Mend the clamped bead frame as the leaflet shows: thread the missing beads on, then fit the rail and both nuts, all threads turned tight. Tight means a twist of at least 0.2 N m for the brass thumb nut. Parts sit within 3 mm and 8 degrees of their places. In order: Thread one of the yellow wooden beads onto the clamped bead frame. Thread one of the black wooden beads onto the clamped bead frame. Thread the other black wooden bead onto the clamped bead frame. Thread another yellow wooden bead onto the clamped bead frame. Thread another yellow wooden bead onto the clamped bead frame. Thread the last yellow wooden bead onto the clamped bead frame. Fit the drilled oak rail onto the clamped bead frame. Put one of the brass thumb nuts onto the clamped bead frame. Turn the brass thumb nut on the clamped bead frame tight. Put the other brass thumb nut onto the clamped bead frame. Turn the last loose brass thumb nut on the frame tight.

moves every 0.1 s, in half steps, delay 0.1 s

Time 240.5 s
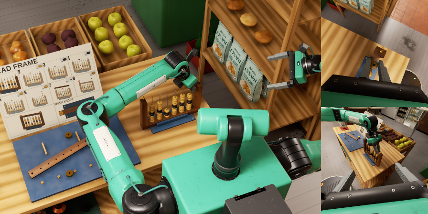C549 R603812560416550522510475596110e680865516 L536860586533590528564500423024e447822511

hold
hold
L499494498
L499480498
L497462497
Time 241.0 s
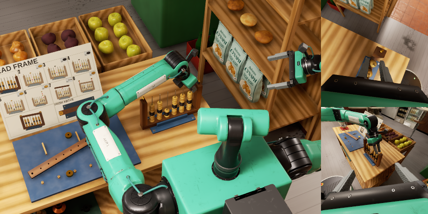C549 R603812560416550522510475596110e680865516 L536860586533590528564500423027e447821511

L488440492
L472428483501500502504
L441446467503500505500
L414476455503500505500
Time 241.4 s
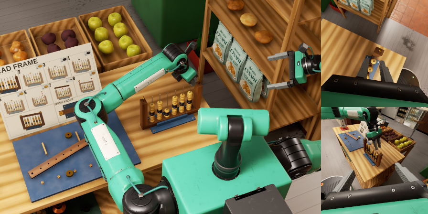C549 R603812560416550522510475596110e680865516 L532847584532590529564502423031e441815508

L399490448505500506503
L399494448505500506506
L401494447505500506500
L401496447505500506500
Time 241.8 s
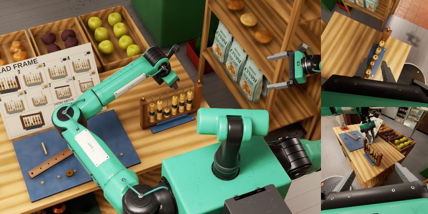C549 R602812560416550522510475596110e680865516 L510845573528590533564507424037e423815495

L399500446504500507500
L399504446504500507504
L399508448505500506500
L399512448505500506500
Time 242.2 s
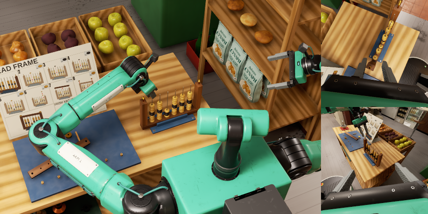C549 R603812560416550522510475596110e680865516 L488845562524590536564514424041e408816477

L401516447503498505500
L403522447503498505503e453506406
L405526450504500507500
L406530450504500507500
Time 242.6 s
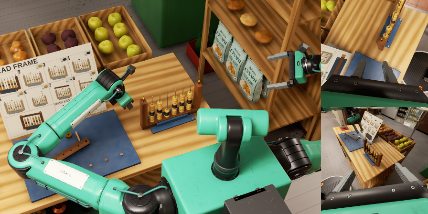C549 R602812560416550522510475596110e680865516 L467850551520590539564519425044e397818456

L406536450505500506500
L408542453505500506500
L410544453505500506500
L412546452505500506500
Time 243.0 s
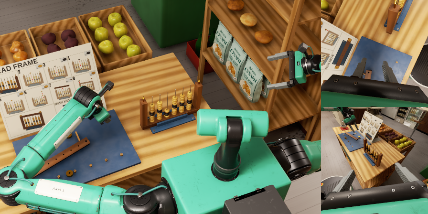C549 R602812560416550522510475596110e680865516 L446858540516589543563524426044e392822434

L412548452505498506500e495502413
L412548454505498506500e499496416
L412548454505500506500e503494423
L414550453505500506500
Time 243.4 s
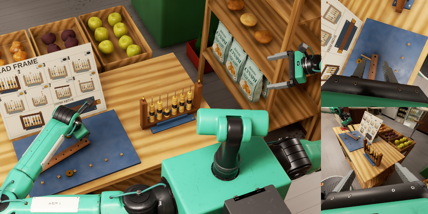C549 R602812560416550522510475596110e680865516 L426869530512588546562530427044e391822415

L417552456505498506500
L424552460503498505500
L451546475
L481538488501500502500
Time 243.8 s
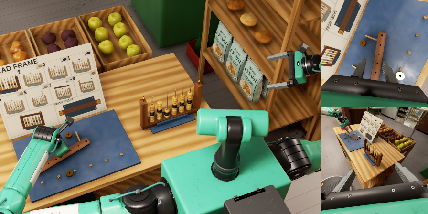C549 R602812560416550522510475596110e680865516 L409881522509587548561534428044e393821403

L497520497
L501504498
hold
hold
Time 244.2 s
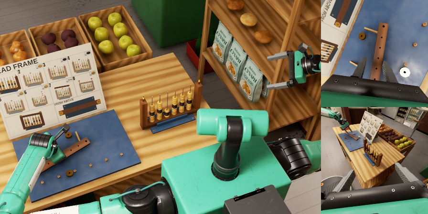C549 R602812560416550522510475596110e680865516 L408885521508587548561534428044e393822403

hold
hold
L502498501
L504498501
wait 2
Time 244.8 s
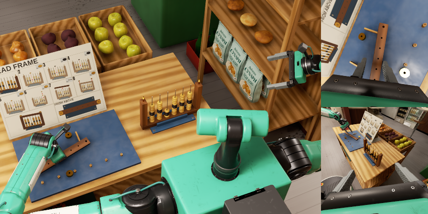C549 R602812560416550522510475596110e680865516 L408885521508587548561534428044e393822403

hold
L502514494500500500496e499490502
L504528493e499494502
L502534494
L498532499
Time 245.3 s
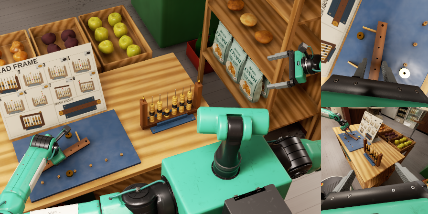C549 R602812560416550522510475596110e679865515 L409889521508587548561534428040e393822404

L498520501
L499508502
L500502500
hold
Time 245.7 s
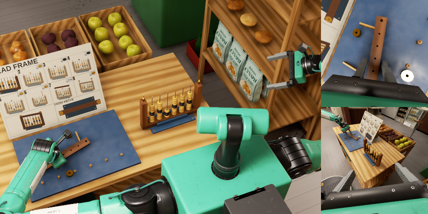C549 R602812560416550522510475596110e679865516 L408893521508587548561534428040e393822405

hold
L501498498500500500460
hold
hold
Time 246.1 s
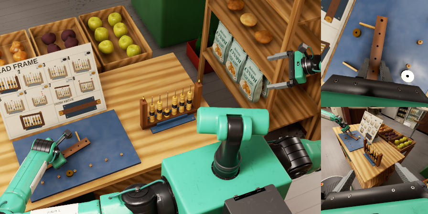C549 R602812560416550522510475596110e679865516 L408893521508587548561534428030e393822405

hold
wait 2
L501482498
L504462499
L522442509498502499500
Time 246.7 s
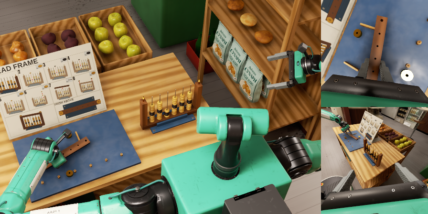C549 R602812560416550522510475596110e679865516 L408889521508587548561534428030e393822404

L543428517497504497500
L559424526497504497500
L570426530495506496500
L574428531495506496500
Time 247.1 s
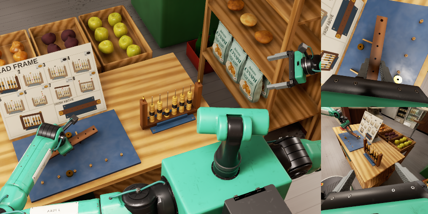C549 R602812560416550522510475596110e679865516 L420874527511588545559531425030e392821411

L574428531495506494500
L574428533495506494500e497490570
L574428533495506496500e501486580
L574430531495504496500e503486578
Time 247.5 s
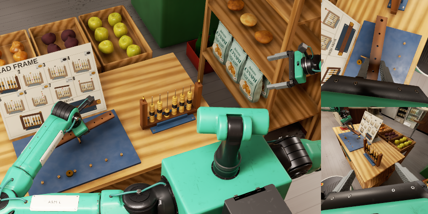C549 R602812560416550522510475596110e679865516 L436858534516590541557526422030e391819427

L576434532495504496500e508484584
L579438535495506496500
L583442536495506496500
L587448537494506494500
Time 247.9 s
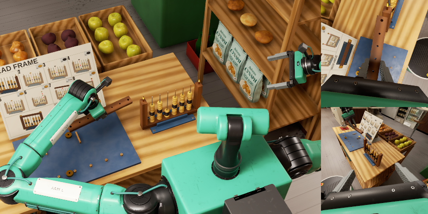C549 R602812560416550522510475596110e679865516 L454845542520591536555520419030e394816446

L589458538494506494500
L591466538495508496500
L592474541495508496500e541480592
L596486542493506496500e547484592
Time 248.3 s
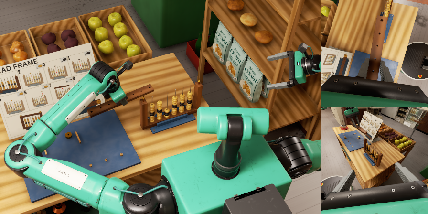C549 R602812560416550522510475596110e679865515 L474837551525592530551514415030e402812467

L596496540493506496500e552494589
L596504540494508494500e556500584
L595512539494508494500e559502579
L593516539495506496500
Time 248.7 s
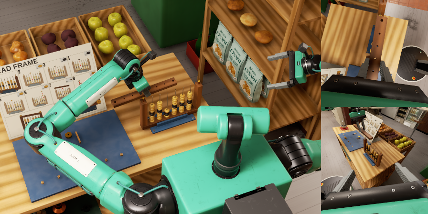C549 R603812560416550522510475596110e679865515 L496839561530593523546507412030e414811486

L593516539495506496500
L591516538493506496500
L583516536495506496500
L556520523497504497500
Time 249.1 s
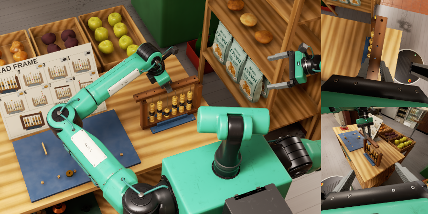C549 R603812560416550522510475596110e679865515 L516843570533593516542501409030e430812501

L527524508
L506516500
hold
hold
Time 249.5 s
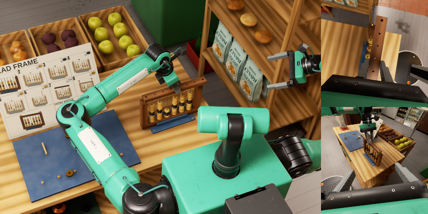C549 R602812560416550522510475596110e679865516 L520846572534593516542500409030e432814503

hold
hold
hold
L497496497
L495496494
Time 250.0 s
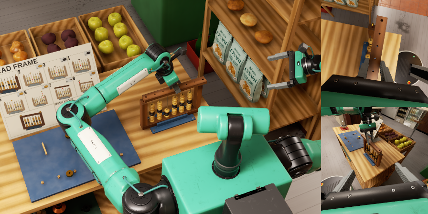C549 R603812560416550522510475596110e679865515 L520846572534593516542500409030e432814503

hold
hold
hold
L496500505
L492500512
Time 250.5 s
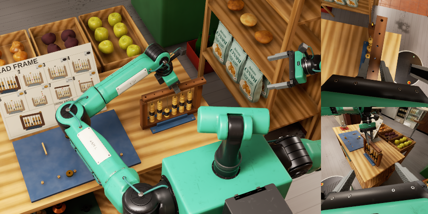C549 R603812560416550522510475596110e679865515 L519846571534593516542500409030e432814503

L488500519
L487502521
L491504514
L496506505
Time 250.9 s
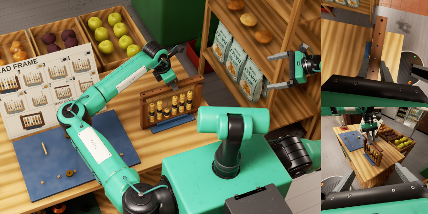C549 R603812560416550522510475596110e679865515 L517847576534593515542500409030e433814503

hold
L499500498
L499498498
hold
hold
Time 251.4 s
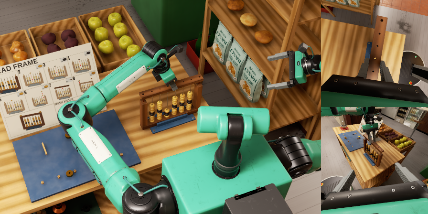C549 R603812560416550522510475596110e679865515 L517848577534593516542500409030e433815503

L499500498
L499502498
L499504498
L499504498
L499504498
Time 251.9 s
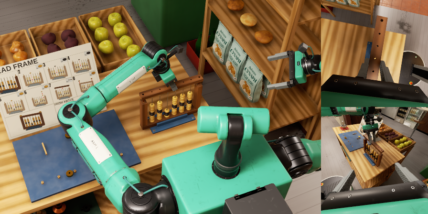C549 R603812560416550522510475596110e679865515 L517849577534593516542500409030e433815503

L499504498
hold
hold
hold
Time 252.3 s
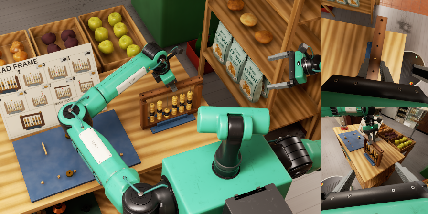C549 R603812560416550522510475596110e679865515 L517850577534593516542500409030e433816503

L499502498
L499506498
L499510498
L499512496
L499514496
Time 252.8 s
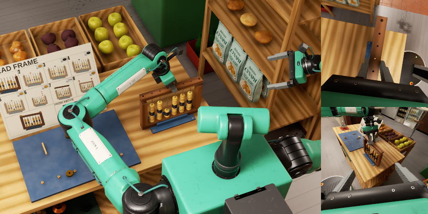C549 R603812560416550522510475596110e679865515 L517851577534593516542500409030e433817503

L499520496
L499526498
L499532496
hold
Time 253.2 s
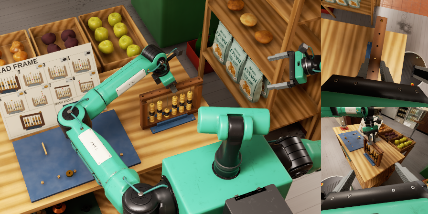C549 R603812560416550522510475596110e679865515 L517853577535592516542501409029e433819503

L499504498
hold
L499500498
L499500498500500500511
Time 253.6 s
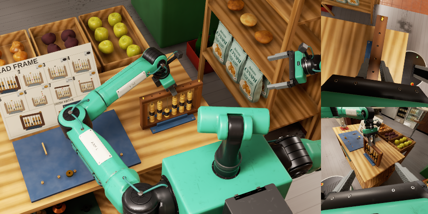C549 R603812560416550522510475596110e679865516 L517856577534593516542500409030e433819503

hold
hold
hold
L499494498
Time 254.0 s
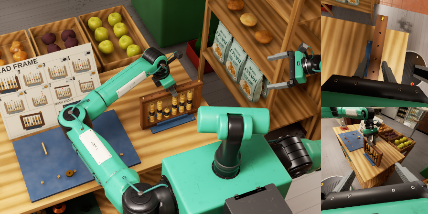C549 R603812560416550522510475596110e679865515 L517856577534593516542500409041e433819503

L499482498
L497468497500498500500
L481450492499488502500
L460438488499476504500
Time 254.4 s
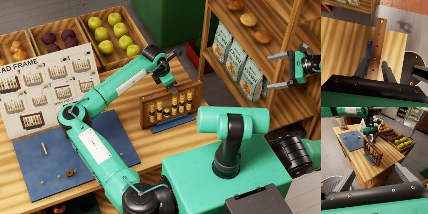C549 R603812560416550522510475596110e679865515 L515850577533593517545500411041e432815503

L430446483496458505500
L406462478494444506500
L395480474491438508500
L396492472491438508500
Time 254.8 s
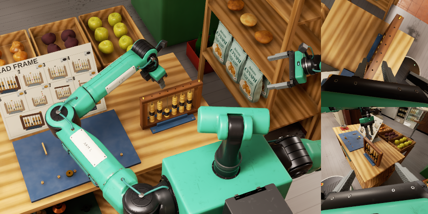C549 R602812560416550522510475596110e679865515 L497841572520595523576500435041e422808494

L397508473492438506500
L398520471490438505500e460492454
L400530471489438503500e465498458
L404536473491440503500
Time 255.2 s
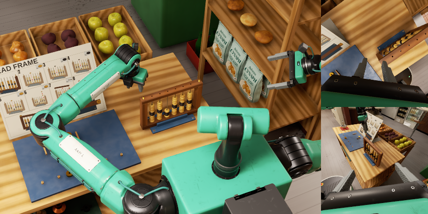C549 R603812560416550522510475596110e679865515 L474845567506597522597499477041e413806483

L406542471491442501500
L408546472489444501500
L410550472490444499500
L413550471492444500500
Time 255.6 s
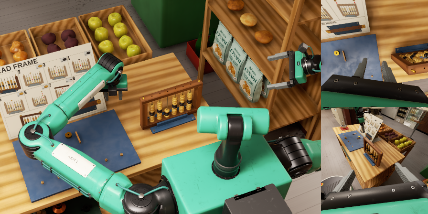C549 R603812560416550522510475596110e679865515 L454856561497599516598500521041e406810474

L413550471492446498500
L414552474491446495500
L414552474491446495500
L416552472493446496500e483516466
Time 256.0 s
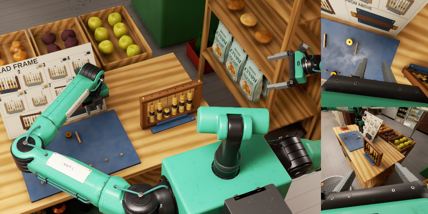C549 R602812560416550522510475596110e679865515 L435867555495600507581500559041e401815466

L416552472494446494500
L418552473494446494500
L422554476495450494500
L433554479497456495500
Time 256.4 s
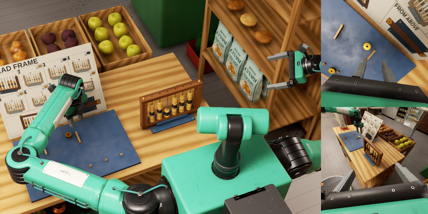C549 R602812560416550522510475596110e679865516 L417879550498600501550500586041e398820458

L458546487499472498500
L483534493500488500500
L499516498500498500500
L501504498
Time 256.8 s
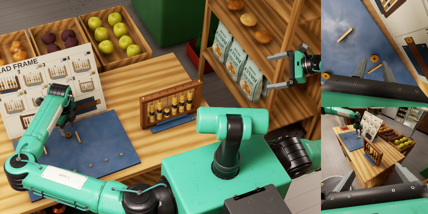C549 R602812560416550522510475596110e679865516 L411887548500600500538500592041e398823457

hold
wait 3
L502498499
hold
L502498499
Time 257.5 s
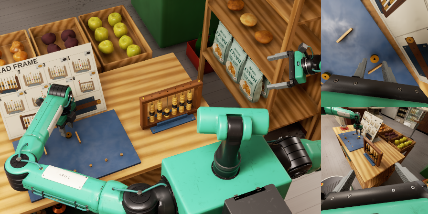C549 R602812560416550522510475596110e679865516 L412887548500600500539500592041e398823457

hold
hold
L501512498
L501526498
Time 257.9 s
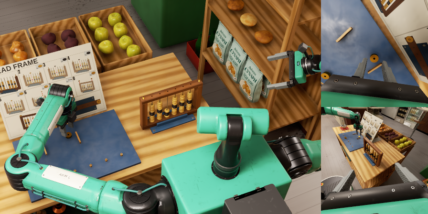C549 R602812560416550522510475596110e679865516 L412888549500600500539500592041e398824457

L501532498
L501530498
L501520498
L501510498
